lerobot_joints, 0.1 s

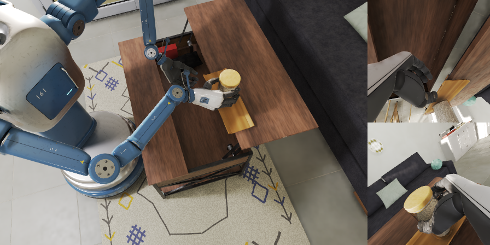R joints 59 -9 -90 75 -7 -46 149, 682 489 788, 15 90 -41, 99 -16 0, 92, tips 20 15 177, 28 130 180, 4 127 178, -17 124 173, -38 127 155. L joints -11 93 -57 125 -44 -46 -50, 468 553 653, 100 7 0, 0 0 100, 42, tips 22 -35 176, 30 -98 178, 6 -98 178, -18 -99 172, -39 -102 155. Torso joints 236. Camera 916 -209 1830, -27 36 -89, 87 49 -7
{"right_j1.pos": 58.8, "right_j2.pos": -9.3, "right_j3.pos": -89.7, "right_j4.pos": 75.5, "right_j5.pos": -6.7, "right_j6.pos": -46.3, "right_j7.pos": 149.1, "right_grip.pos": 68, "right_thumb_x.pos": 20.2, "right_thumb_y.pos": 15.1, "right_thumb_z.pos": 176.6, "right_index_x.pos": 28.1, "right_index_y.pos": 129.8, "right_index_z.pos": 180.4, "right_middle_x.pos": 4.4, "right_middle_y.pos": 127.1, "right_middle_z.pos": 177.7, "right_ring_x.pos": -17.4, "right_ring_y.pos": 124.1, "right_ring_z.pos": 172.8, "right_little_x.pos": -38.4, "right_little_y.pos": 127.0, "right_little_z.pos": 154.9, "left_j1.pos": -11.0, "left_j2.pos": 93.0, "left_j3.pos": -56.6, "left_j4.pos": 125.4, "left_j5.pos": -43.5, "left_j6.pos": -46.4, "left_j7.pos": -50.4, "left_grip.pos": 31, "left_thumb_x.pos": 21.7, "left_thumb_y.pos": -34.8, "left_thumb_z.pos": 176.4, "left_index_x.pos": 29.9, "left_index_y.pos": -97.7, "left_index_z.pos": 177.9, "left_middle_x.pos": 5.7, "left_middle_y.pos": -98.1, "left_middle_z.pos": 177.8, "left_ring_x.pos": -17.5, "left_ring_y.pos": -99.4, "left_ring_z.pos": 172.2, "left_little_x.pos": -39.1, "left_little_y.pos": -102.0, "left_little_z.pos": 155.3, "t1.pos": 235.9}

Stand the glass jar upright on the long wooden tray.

{"right_j1.pos": 58.2, "right_j2.pos": -9.2, "right_j3.pos": -89.6, "right_j4.pos": 75.2, "right_j5.pos": -7.6, "right_j6.pos": -45.9, "right_j7.pos": 149.4, "right_grip.pos": 57, "right_thumb_x.pos": 24.4, "right_thumb_y.pos": 40.2, "right_thumb_z.pos": 173.8, "right_index_x.pos": 28.5, "right_index_y.pos": 123.6, "right_index_z.pos": 180.9, "right_middle_x.pos": 6.6, "right_middle_y.pos": 109.6, "right_middle_z.pos": 175.1, "right_ring_x.pos": -17.4, "right_ring_y.pos": 125.1, "right_ring_z.pos": 172.8, "right_little_x.pos": -39.1, "right_little_y.pos": 129.4, "right_little_z.pos": 154.7, "left_j1.pos": -11.0, "left_j2.pos": 93.0, "left_j3.pos": -56.6, "left_j4.pos": 125.4, "left_j5.pos": -43.6, "left_j6.pos": -46.6, "left_j7.pos": -50.4, "left_grip.pos": 31, "left_thumb_x.pos": 21.8, "left_thumb_y.pos": -34.4, "left_thumb_z.pos": 176.5, "left_index_x.pos": 29.9, "left_index_y.pos": -98.1, "left_index_z.pos": 177.9, "left_middle_x.pos": 5.7, "left_middle_y.pos": -98.1, "left_middle_z.pos": 177.8, "left_ring_x.pos": -17.6, "left_ring_y.pos": -99.9, "left_ring_z.pos": 172.3, "left_little_x.pos": -39.2, "left_little_y.pos": -102.7, "left_little_z.pos": 155.3, "t1.pos": 236.1}
